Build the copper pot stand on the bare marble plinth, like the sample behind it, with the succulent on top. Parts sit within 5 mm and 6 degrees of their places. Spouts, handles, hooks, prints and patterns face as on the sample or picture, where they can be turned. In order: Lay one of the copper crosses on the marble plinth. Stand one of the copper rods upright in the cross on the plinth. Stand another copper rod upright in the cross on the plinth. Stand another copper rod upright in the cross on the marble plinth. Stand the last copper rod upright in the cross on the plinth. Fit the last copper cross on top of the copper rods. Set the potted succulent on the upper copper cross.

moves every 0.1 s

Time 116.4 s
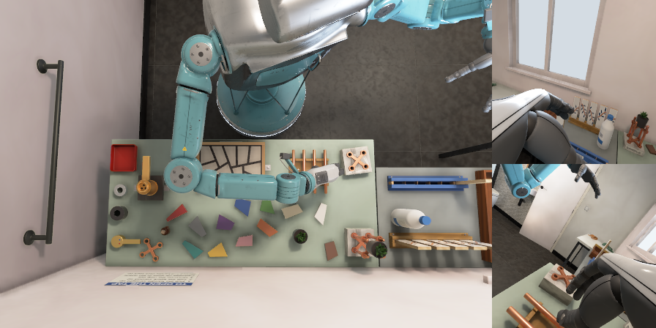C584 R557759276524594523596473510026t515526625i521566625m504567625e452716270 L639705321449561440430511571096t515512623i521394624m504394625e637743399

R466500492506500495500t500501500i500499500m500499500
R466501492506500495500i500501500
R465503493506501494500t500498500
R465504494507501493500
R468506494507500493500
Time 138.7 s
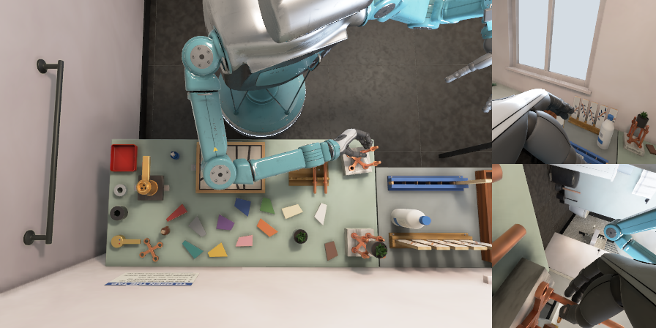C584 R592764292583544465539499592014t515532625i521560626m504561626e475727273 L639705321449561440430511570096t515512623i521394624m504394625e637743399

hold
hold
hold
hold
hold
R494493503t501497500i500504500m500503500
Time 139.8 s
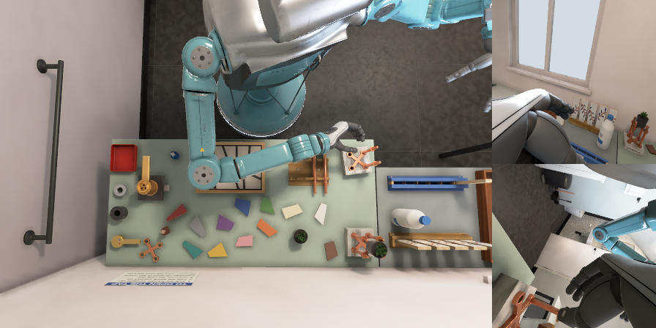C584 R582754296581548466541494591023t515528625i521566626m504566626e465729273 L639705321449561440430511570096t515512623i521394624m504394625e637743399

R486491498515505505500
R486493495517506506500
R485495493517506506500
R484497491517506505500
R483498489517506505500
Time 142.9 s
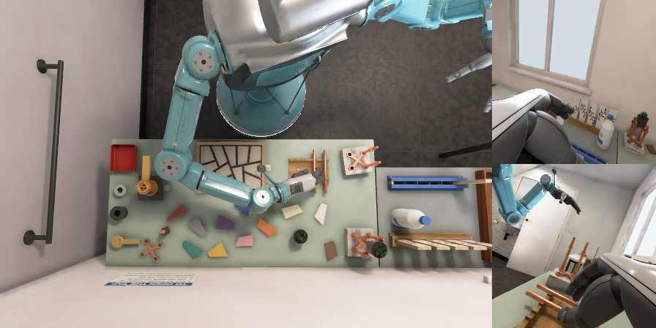C584 R550769276545579542587451500020t515529625i521564626m504564626e443733279 L639705321449562440430511570096t515512623i521394624m504394625e638743399

R509516507499500499500t500503499
R508513507i500499500
R506510506
R503506503
hold
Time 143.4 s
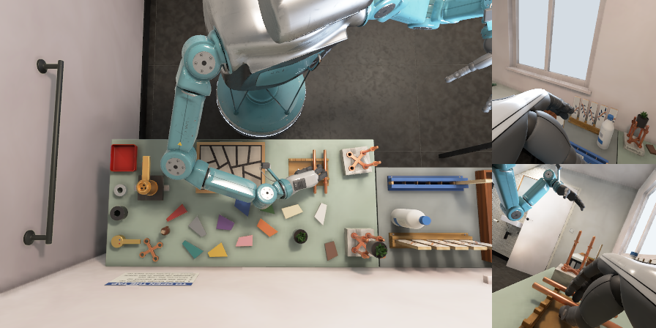C584 R553775278545579542586450500016t515531624i521562626m504563625e446737281 L639705321449562440430511570096t515512623i521394624m504394625e638743399

hold
Rt500501501i500497500m500498501
Rt500503501i500494500m500496501
Rt500504500i500494500m500495500
Rt500506500i500494500m500494500
Rt500506500i500495500m500494500
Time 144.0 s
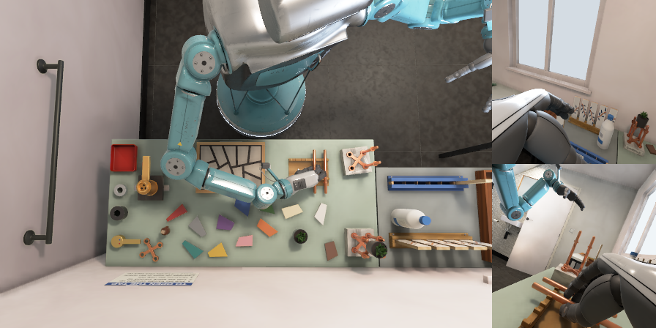C584 R553775278545579542586450500008t515535625i521557626m504558626e446737281 L639705321449561440430511570096t515512623i521394624m504394625e638743399

Rt500500499i500499500m500494500
Rt500504498i500495498m500499498
Rt501508497i500493497m500498497
Rt501512497i499491497m500497498
hold
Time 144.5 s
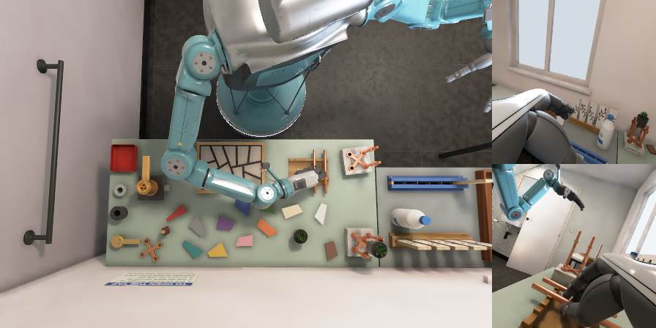C584 R553775278545579542586450500005t515536624i521555626m504556625e446737281 L639705321449561440430511570096t515512623i521394624m504394625e638743399

Rt501511497
Rm500496498
hold
hold
R500491500e498492496
R500481500e496487493
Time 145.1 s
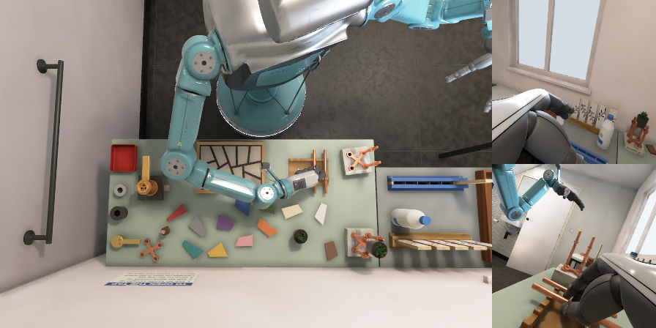C584 R553774278545579542587450500004t515536624i521555626m504556626e445736280 L639705321449562440430511570096t515512623i521394624m504394625e638743399

R501475501496498498500e496487494
R502477502492495496500e498491495
R504480501488494494500e501494497
R505485501486493493500e503497498
R507486502485492492500e505499498
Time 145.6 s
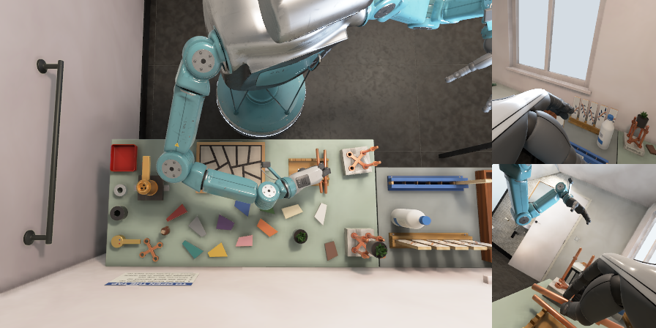C584 R554763278549581533582445516004t515536624i521555626m504556626e445731278 L639705321449561440430511570096t515512623i521394624m504394625e637743399

R509486501485492492500
R510486501485492492500
R510486502485492493500
R511486502484493493500
R513487502485493492500
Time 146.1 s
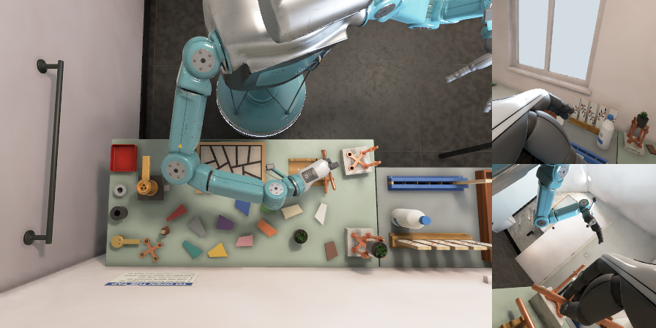C584 R560755278556581517570443543004t515536624i521555626m504556625e449731276 L639705321449561440430511570096t515512623i521394624m504394625e638743399

R513487501485492492500
R513488501485492493500e513496495
R514488501485492493500e513495495
R514489502485493493500e514497496
R514490501485493492500e513499497
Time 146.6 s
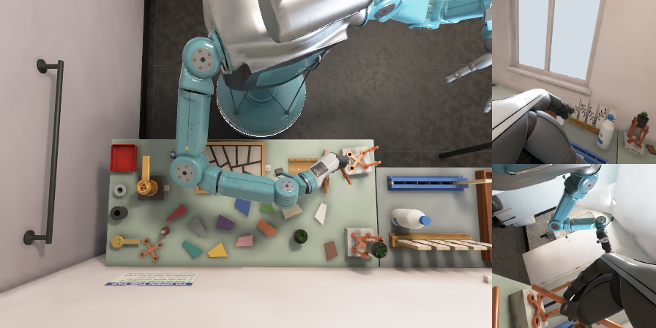C584 R567749279565576504555450567004t515536624i521555626m504556625e456730274 L639705321449562440430511570096t515512623i521394624m504394625e638743399

R514490501485492492500
R514491501485492493500
R514493501484493493500t500510496
R513494501484493492500
R512495501485492492500
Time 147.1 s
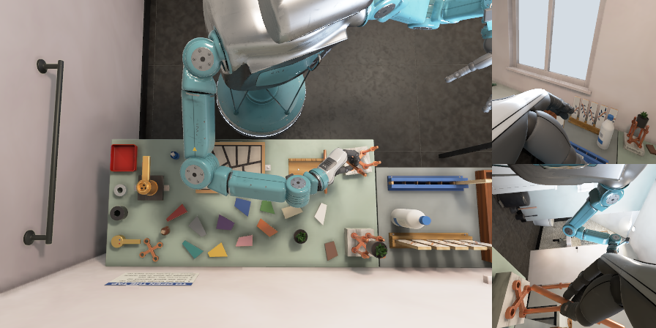C584 R575744279575565493538466586004t515536624i521555626m504556625e463729273 L639705321449562440430511570096t515512623i521394624m504394625e638743399

R511497501485492493500
R510499501485493493500
R509500500485493493500
R508502500485492493500e508500501
R507504500486493493500e506501501
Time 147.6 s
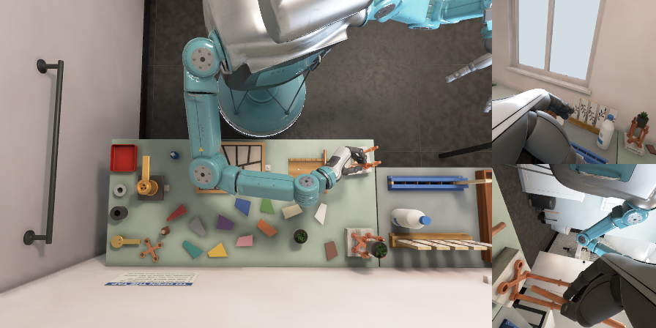C584 R581743279585552488521487597004t515536624i521555626m504556625e469730273 L639705321449562440430511570096t515512623i521394624m504394625e638743399

R505506501487494493500e504503502
R503510500491496496500
R502512500495497498500
hold
R500503500
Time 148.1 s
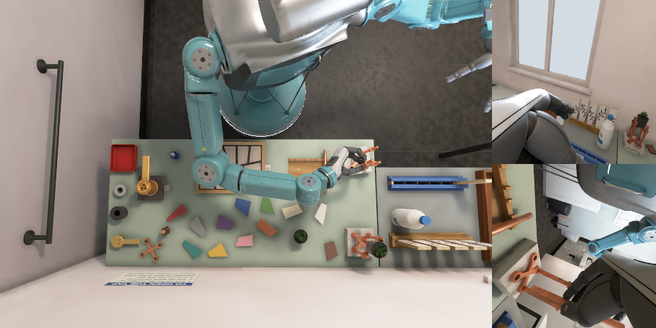C584 R583747279589544488513500599004t515536624i521555626m504556625e470733275 L639705321449562440430511570096t515512623i521394624m504394625e637743399

hold
hold
R499508500502501502500
R499516501504502503500
R500519501504502502500
R500517500
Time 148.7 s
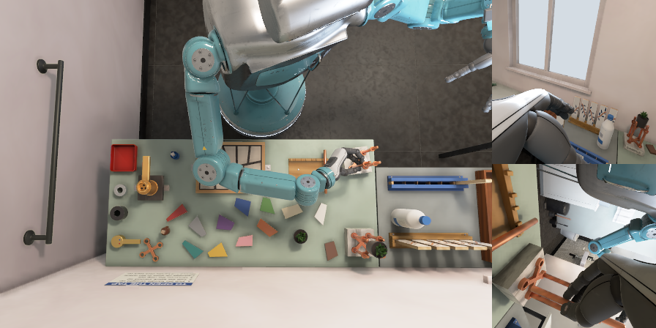C584 R582753279587547488516497599004t515536624i521555626m504556625e470735276 L639705321449562440430511570096t515512623i521394624m504394625e637743399

R500514500
R500512500
R500507500
hold
hold
hold
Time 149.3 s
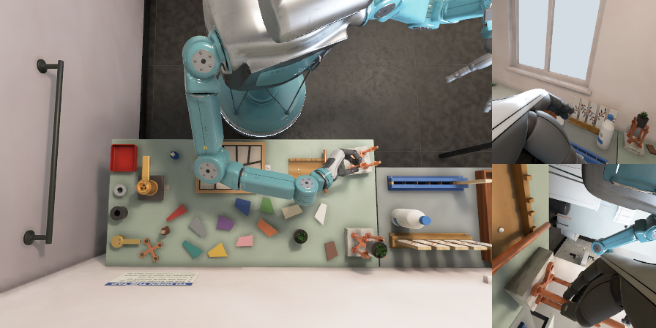C584 R582758279587547488516496599004t515536624i521555626m504556625e470738278 L639705321449562440430511570096t515512623i521394624m504394625e637743399

R500505500
R500511500
R500514501
R500512500t501508498i500494498m500497499
R500508500t500503499i500498499m500499499
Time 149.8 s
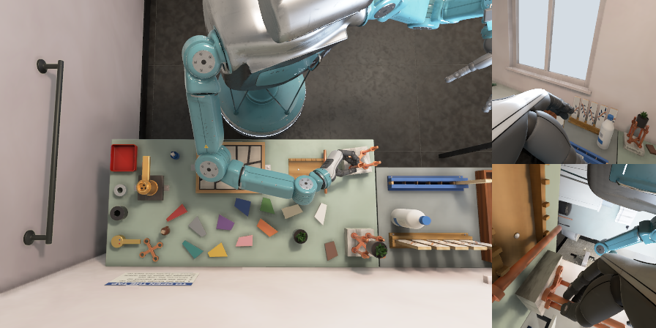C584 R582763279587547488516496599005t515536624i521555626m504556625e471740279 L639705321449562440430511570096t515512623i521394624m504394625e637743399

Rt500499500i500501500m500501500
Rt500499500i500502500
Rt500498500i500502500m500502500
Rt500498500i500502500m500503500
Rt500497500i500503500m500503500
Rt501499500i500505500m500503500
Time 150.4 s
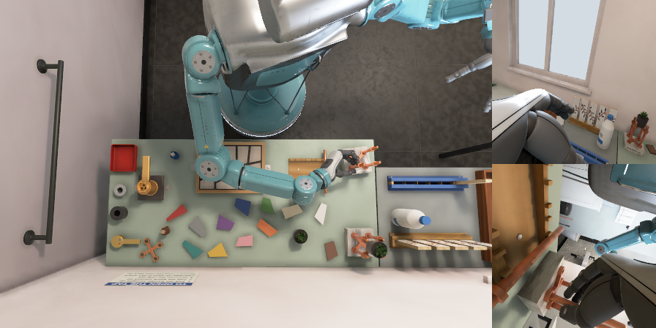C584 R582764279587547488516496599013t514532624i521559626m504560625e471740280 L639705321449561440430511570096t515512623i521394624m504394625e637743399

Rt501500500
Ri500502500
hold
hold
hold
